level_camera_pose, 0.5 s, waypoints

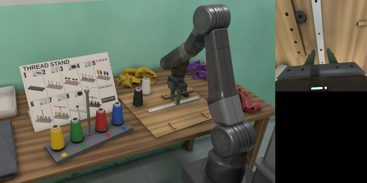R 220 738 1211, 0 100 0, 47 0 -88, 40. Base. Camera 777, 2 50 87, 100 -3 0
R555684553500600500547500412040 B500500500

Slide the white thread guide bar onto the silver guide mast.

R555689553500600499548500412040
